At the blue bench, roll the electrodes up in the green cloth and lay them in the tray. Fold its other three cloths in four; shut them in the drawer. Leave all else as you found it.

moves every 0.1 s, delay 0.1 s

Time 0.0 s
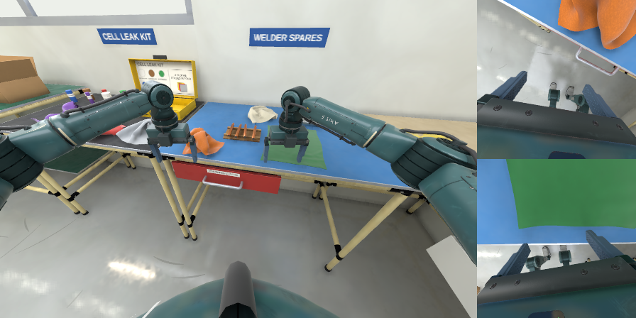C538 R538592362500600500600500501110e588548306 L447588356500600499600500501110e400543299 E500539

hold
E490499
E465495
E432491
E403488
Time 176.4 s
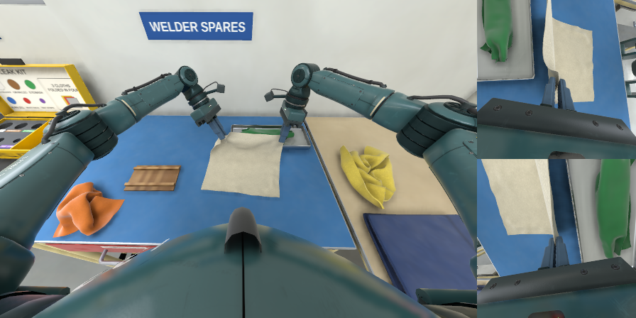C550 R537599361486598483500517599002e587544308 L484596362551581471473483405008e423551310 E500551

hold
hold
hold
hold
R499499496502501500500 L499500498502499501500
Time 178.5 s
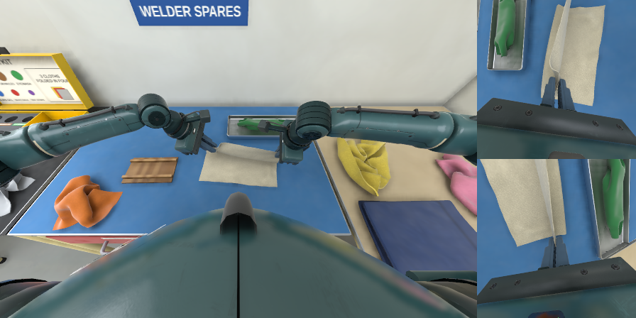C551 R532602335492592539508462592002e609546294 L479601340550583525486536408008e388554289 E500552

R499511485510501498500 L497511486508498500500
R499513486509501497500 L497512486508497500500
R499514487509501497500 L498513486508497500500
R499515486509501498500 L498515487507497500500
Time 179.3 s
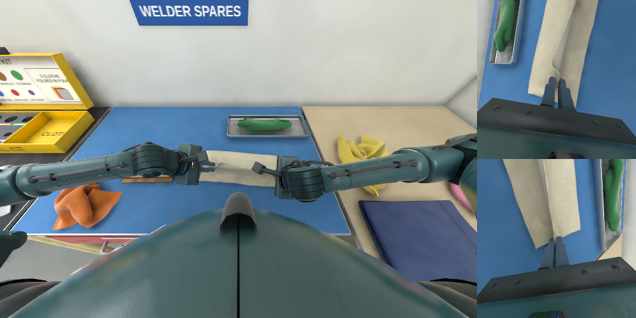C551 R531613323499579562507439579002e606556294 L477612329548575546493556417008e382562277 E500552

R500507495502501498500 L500506495
R500503498 L499503498
R500502499
hold
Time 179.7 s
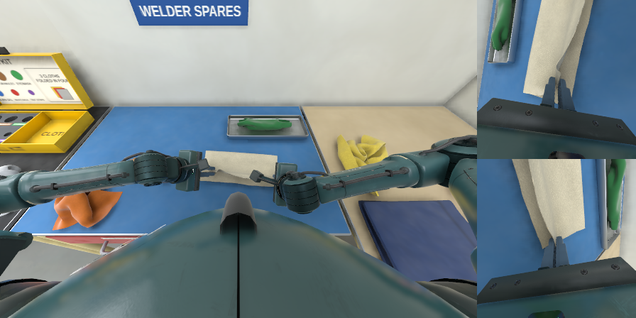C551 R531615321500577564507436577002e604559295 L477614327547574548493557418008e381564276 E500552

R500500500501500500500
L500500500
hold
R500500500500500500511 L500500500500499500505
R500499502 L500499502
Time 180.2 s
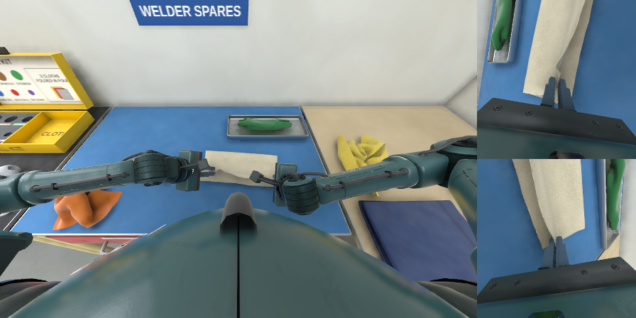C551 R531615321500576565507436576002e604559295 L477614327547574548493557418009e381564276 E500552

R501498503500500500518 L500498503500500500509
R501496504 L500497504
R500496503499500500500 L500497504
R500498499497500500500 L498497499
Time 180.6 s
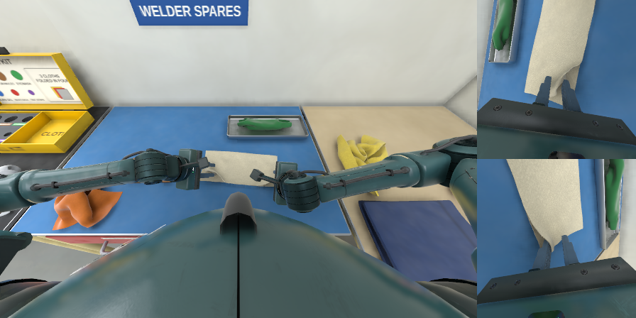C551 R531615322500576564507436576022e604559295 L477613328547574548493557418022e382563276 E500552

R501499493495500501500 L494498493498500500500
R502498489491500501500 L491497489495500501500
R503497487488500501500 L490493488494499502500e494486498
R505494488487500501500 L490489489492498504500
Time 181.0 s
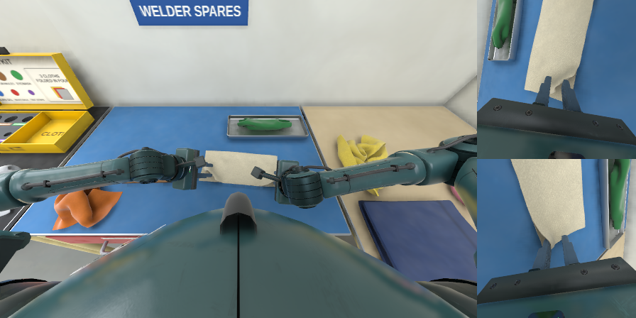C551 R531614320500581558507442581022e606557294 L475612326546576546493555416022e380561275 E500552

R506491490487500502500 L490486491490498504500
R508489494487502502500 L491485493489497504500
R509488496488504501500 L491486496490495505500
R510487499489506501500 L492487498491494505500
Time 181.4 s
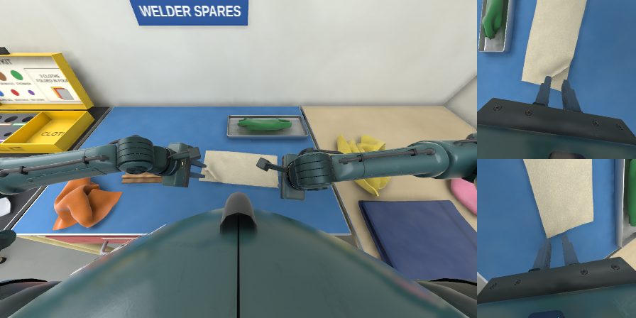C551 R534610316498591541509459591022e610552292 L471607322540584536493542410022e378555276 E500552

R511486500489507502500 L491488499491494504500
R513486502490508502500 L491488500491493504500
R513485503490508501500 L491488501491493504500
R514484505490507501500 L491489501491493504500
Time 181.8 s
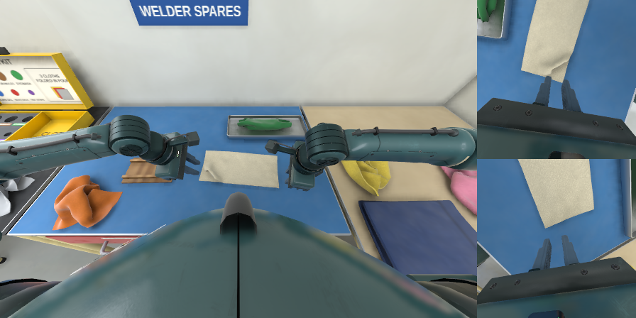C551 R539604316500596527519474595022e614547290 L467601321532591528500530405022e379551279 E500552

R515484507490507501500 L491490501491493504500
R515484508490507501500 L492490502491493504500
R513486508491506501500 L492490504491493504500
R510489507494504501500 L492492504492494504500
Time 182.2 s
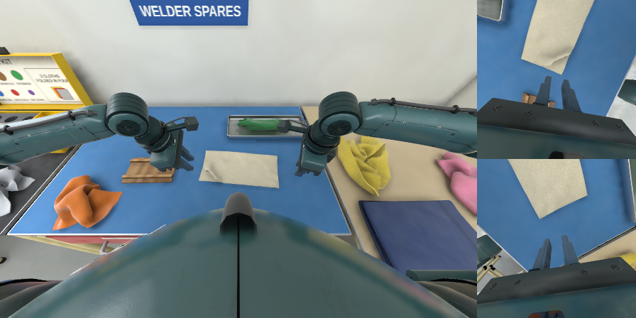C551 R545598318500599512530489595022e616543287 L463596322524595519509517402022e381548282 E500552

R508492505496503501500 L493493504493495503500
L495495504495496503500
R501499501 L497497503497497502500
L498499501
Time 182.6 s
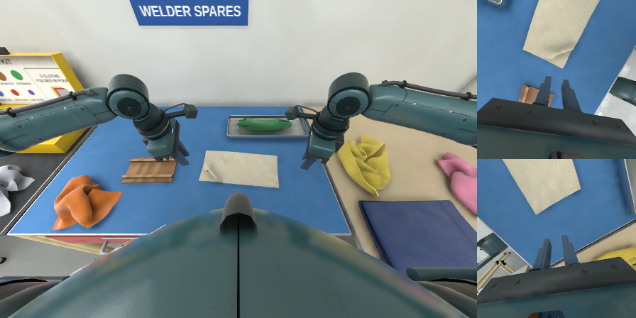C551 R548594320499600505534496594022e617542286 L460593324518598510516507402022e383546285 E500552

hold
R500500500
hold
R499500500500500500503 L500500500499500500500
R492500501500502500500 L496499500499498501500
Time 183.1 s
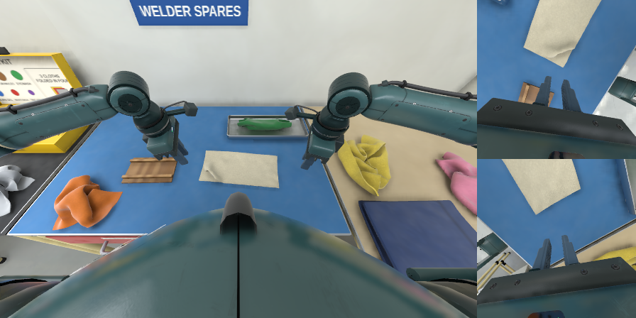C551 R548594320499600505534495594022e617542286 L460593324517598509517506402022e383546286 E500552

R482501502499505500503e487498515 L492498500499496501500
R470501503499507500500e477499524 L487498500499494501500
R462501504499509500504e469502529 L483498500498493502503
R459503504498510500500e467502529 L481498499498492503500
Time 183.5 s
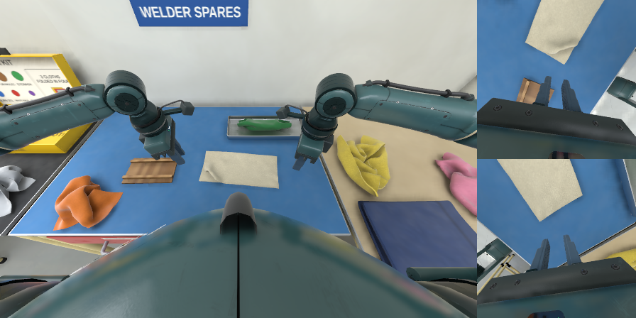C551 R541595321500600504540496592028e612542292 L457593324516598509522505403022e382546284 E500552

R459503503498510500504e464503527 L481497500498492503500
R459503503498510500500e466505523 L481496499498492502500
R459504503499510501503e465505520 L481496499498491502500
R460505503499510501500e463504518 L482497499498492502500
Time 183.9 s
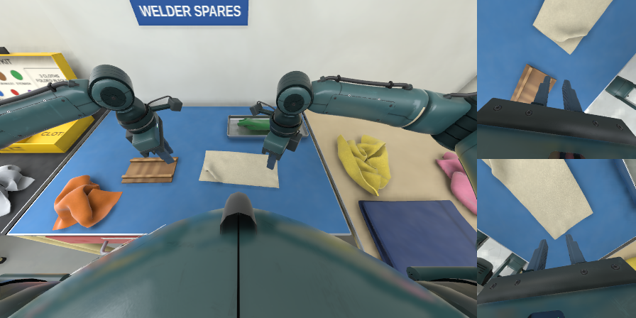C551 R524595323501600501553498585036e597543304 L448591324511599507534503406025e379544280 E500552

R460505503499510501500e462504516 L482498500498492502503
R460505503499509501500e464505513 L481497500498492503500
R461507502500507500500e463504511 L481497500498492503500
R461510502500506500500 L481497499498492502500
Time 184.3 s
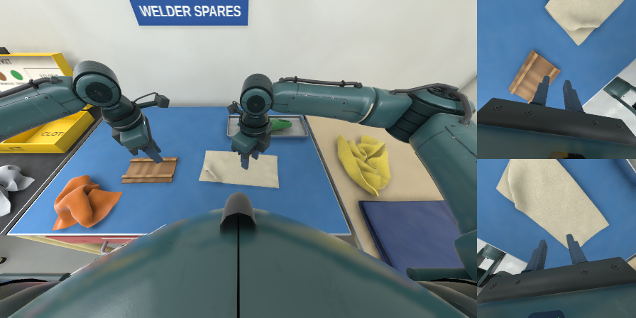C551 R506598324500600500565500576039e581545311 L441590323507600505545502411028e376543276 E500552

R461512503500506500500 L481497499498492502500
R462514503500506501500 L482496499498491502500
R462515502500505501500 L482497500498491503503
R466515501500505500500 L484497500498493502500
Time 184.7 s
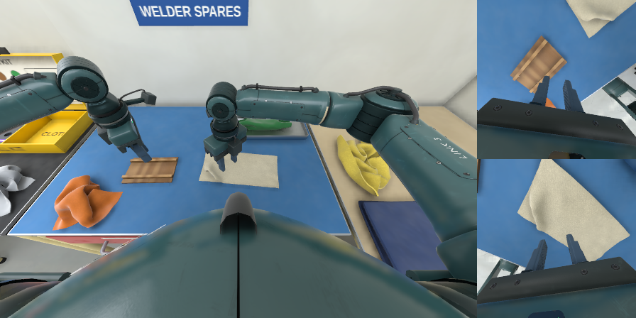C551 R490603325500600499572500570039e564548314 L433589323504600503556500417028e374542272 E500552

R471514501501504500500 L485498499498494502500
R478510501501503501500 L489498499499495502500
R485507501500502501500 L493499500499497501500
R492504501
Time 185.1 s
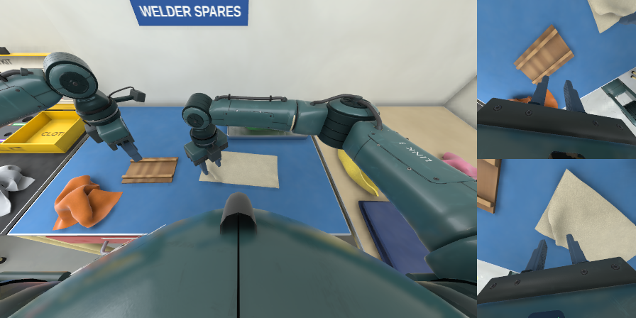C551 R477608325500600500576500565039e552551313 L426588323500600501563500423031e373541270 E500552

R498502500500501500500
R500500500 L500500499
hold
hold
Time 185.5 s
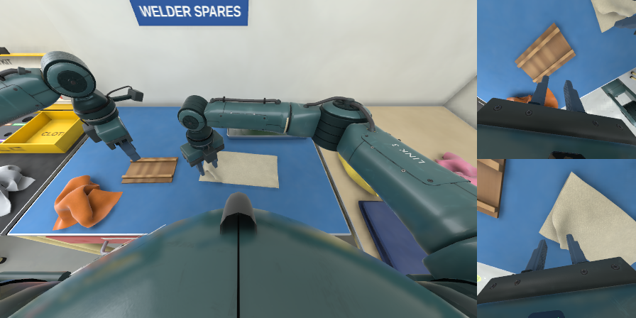C551 R475610325500600499577500564039e549552313 L425587323500600500564500423031e373541270 E500552

hold
R501503499
R501506499
R502510499
R503512499e502502500
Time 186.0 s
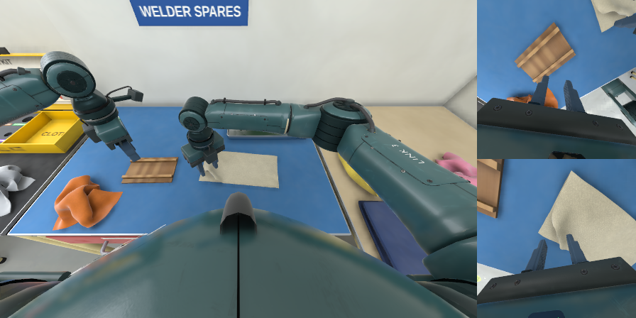C551 R475611325500600500577500564039e550553313 L425587322500600500564500423031e373541270 E500552

R503513499
R502510500
R502508500
R502506500
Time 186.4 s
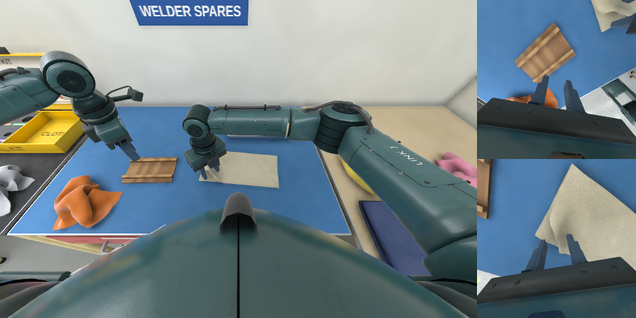C551 R476615325500600499577500564039e550554312 L425587322500600500564500423031e373541270 E500552

hold
hold
R500500500500500500491
hold
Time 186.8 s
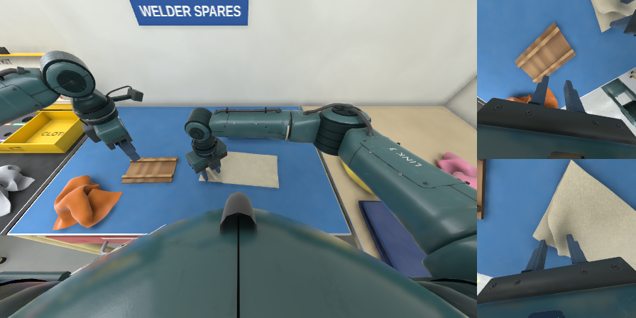C551 R477617325500600499577500564039e551555312 L425587322500600500564500423031e373541270 E500552

hold
hold
R500500500500500500490
hold
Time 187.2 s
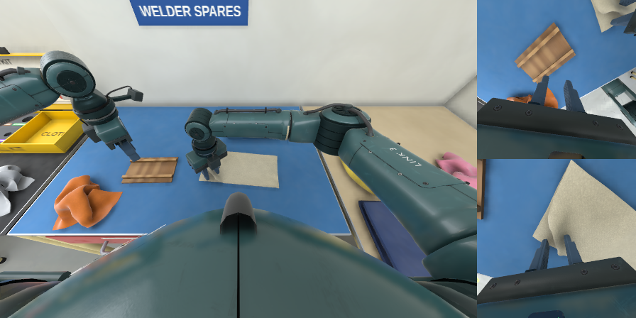C551 R477617325500600499577500564030e551555312 L425587322500600500564500423031e373541270 E500552

hold
hold
R500500500500500500490
R500500501
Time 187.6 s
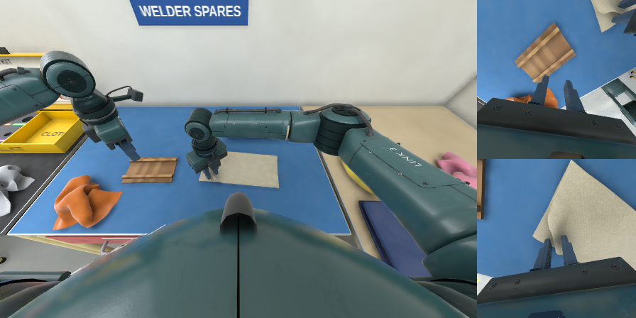C551 R477617325500600499577500564016e551555312 L425587322500600500564500423031e373541270 E500552

hold
hold
R500500500500500500495
R501500500500500500495
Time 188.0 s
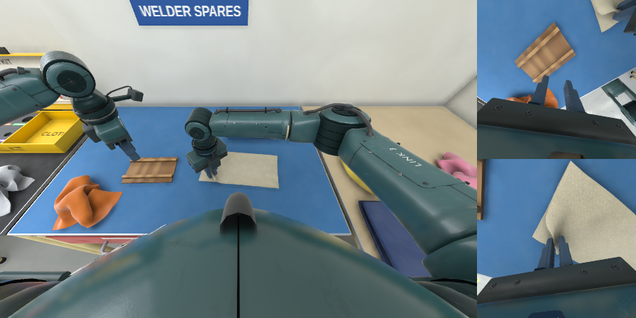C551 R477617325500600499577500564006e551555312 L425587322500600500564500423031e373541270 E500552

hold
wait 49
R501500501
hold
hold
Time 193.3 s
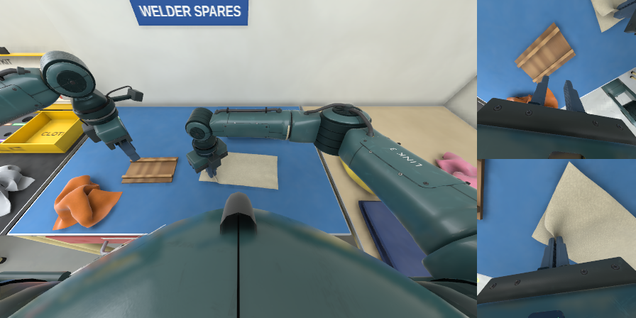C551 R477617325500600499577500564003e551555312 L425587322500600500564500423031e373541270 E500552

hold
R500497500499500502500
R501493501497500504500
R502490502495500507500
R503489502493500509500
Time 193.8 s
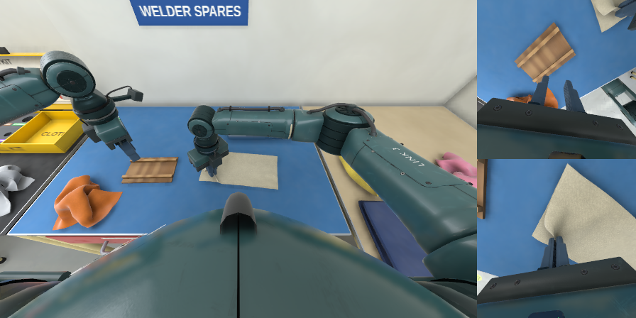C551 R478615326496600497577505564003e554555313 L425587322500600500564500423031e373541270 E500552

R503490503492500510500
R503492502492500510500
R502493502492500509500
R502494501492500509500
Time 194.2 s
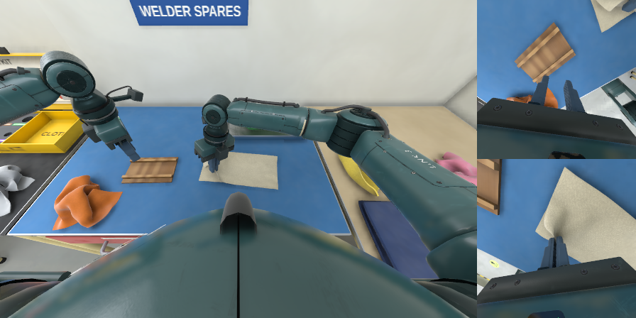C551 R479611327483598487575521563003e560557312 L425587322500600500564500423031e373541270 E500552

R502494502492500510500
R502495501492500510500
R501495501492500509500
R501496501492500509500
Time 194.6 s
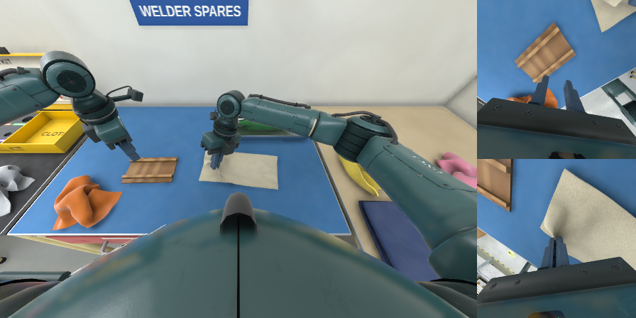C551 R479609327470592475571539559003e565560311 L425587322500600500564500423031e373541270 E500552

R501496502493500509500
R501498501494500508500
R501499501495500506500
R501499500497500504500
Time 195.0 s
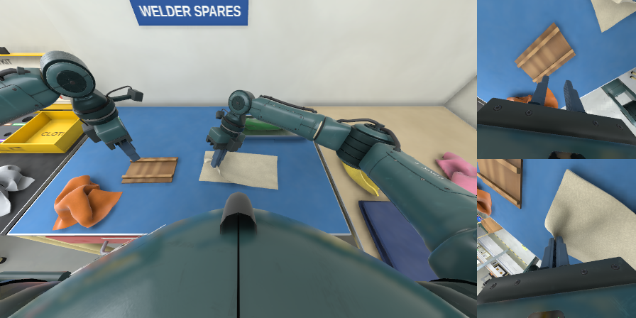C551 R480607328459584466565554554003e568564309 L425587322500600500564500423031e373541270 E500552

hold
hold
hold
L504502500502499498500
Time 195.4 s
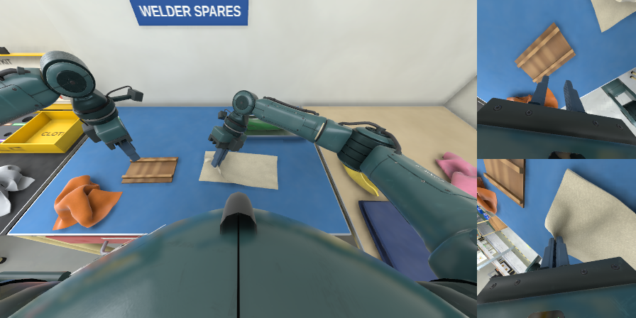C551 R480607328456582463563557553003e569565309 L425587322500600500564500423031e373541270 E500552

L509505499504499495503
L515508497507500492500
L519510497508500490504
R500500500499500500500 L520511497509500490500
